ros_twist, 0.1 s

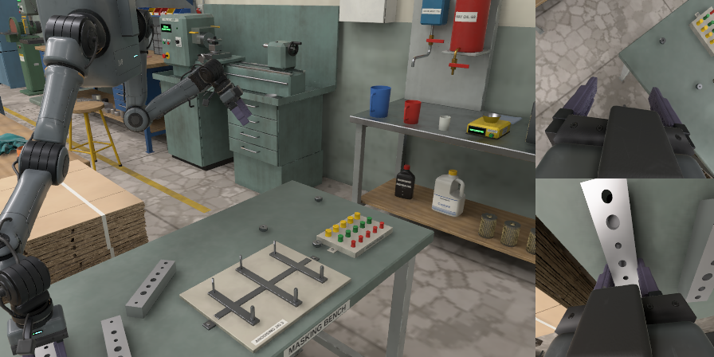R 127 -768 842, 0 1 -100, 85 53 0, 42. L 430 202 1085, 57 0 -82, 0 -100 0, 94. Base. Camera 613 -1413 1526, -6 92 -39, 100 6 -2

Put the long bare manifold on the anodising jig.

right_twist: {linear: {x: 0.038, y: 0.023, z: 0.110}, angular: {x: 0.01, y: -0.01, z: -0.26}}
right_gripper: {position: 0.029}
left_twist: {linear: {x: 0.000, y: 0.000, z: 0.000}, angular: {x: 0.00, y: 0.00, z: 0.00}}
left_gripper: {position: 0.094}
cmd_vel: {linear: {x: 0.000, y: 0.000}, angular: {z: 0.00}}
